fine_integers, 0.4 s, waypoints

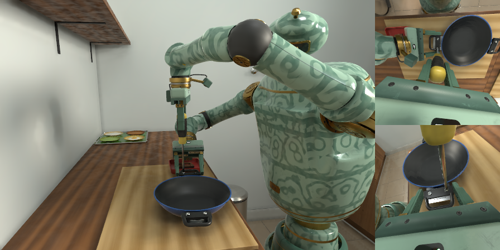R 442 -67 71, 14 81 -57, 99 -17 -1, 71. L 465 -66 232, -2 -1 -100, 34 94 -2, 29. Base. Camera 621 698 384, -22 -96 -19, -97 22 -1
44153,-6691,7101,-18015,-15101,-9346,7121,46505,-6590,23209,-5437,-30745,282,2926,0,0,0

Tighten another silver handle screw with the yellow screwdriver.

44146,-6690,7118,-18003,-15094,-9347,6123,46576,-6562,23992,-3552,-31022,263,1933,-5,-3,-2
